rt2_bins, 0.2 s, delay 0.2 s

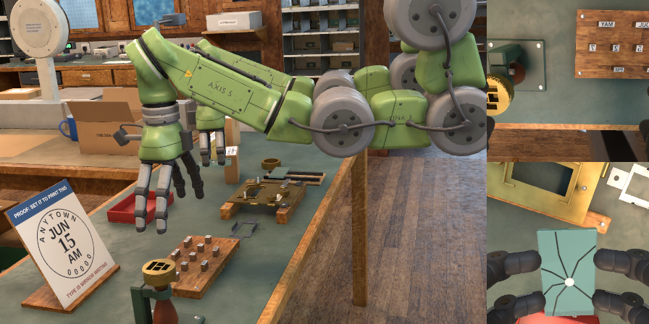R 574 -119 126, -1 -1 -100, -34 94 0, 37, tips 18 -27 131, 18 27 130, -18 27 130, -18 -26 130. L 483 285 185, 0 0 -100, 0 -100 0, 126, tips 18 74 147, 18 -74 147, -18 -74 147, -18 74 147. Base. Camera 54 1066 535, 34 -89 -30, -94 -33 -7

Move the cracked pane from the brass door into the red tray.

0 128 129 129 128 128 122 210 128 128 128 128 128 128 128 128 128 128 128 128 128 128 128 128 128 128 0 128 128 128 128 128 128 128 128 128 128 128 128 128 128 128
